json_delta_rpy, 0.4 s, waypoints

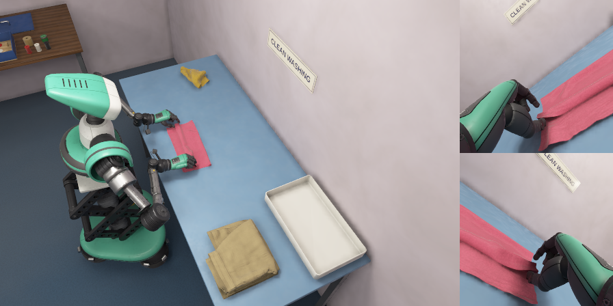R 446 -143 832, 62 -4 -79, 78 -6 62, 14, tips 15 26 125, 16 67 125, 7 43 73, -10 40 66, -22 40 59. L 465 177 831, 62 -4 -79, -78 5 -62, 13, tips 15 -27 125, 15 -67 126, 7 -44 74, -10 -40 66, -22 -40 58. Base. Camera 124 -1248 2320, 28 57 -77, 91 -42 2

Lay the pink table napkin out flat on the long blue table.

{"right": {"position": {"x": 4.1, "y": -0.8, "z": 4.0}, "grip": 0.29, "thumb": {"thumb_x": -0.1, "thumb_y": -10.0, "thumb_z": 0.0}, "index": {"index_x": -1.0, "index_y": 9.9, "index_z": 0.1}, "middle": {"middle_x": 0.0, "middle_y": 0.0, "middle_z": 1.0}, "ring": {"ring_x": -0.1, "ring_y": 0.1, "ring_z": -0.8}, "little": {"little_x": 0.4, "little_y": 0.2, "little_z": -0.7}}, "left": {"position": {"x": 4.1, "y": -0.6, "z": 3.1}, "grip": 0.28, "thumb": {"thumb_x": 0.2, "thumb_y": 11.0, "thumb_z": 0.0}, "index": {"index_x": 0.0, "index_y": -10.6, "index_z": 0.1}, "middle": {"middle_x": -0.1, "middle_y": -0.2, "middle_z": -0.6}, "ring": {"ring_x": 0.0, "ring_y": 0.0, "ring_z": 0.4}, "little": {"little_x": 0.9, "little_y": 1.0, "little_z": 1.3}}}
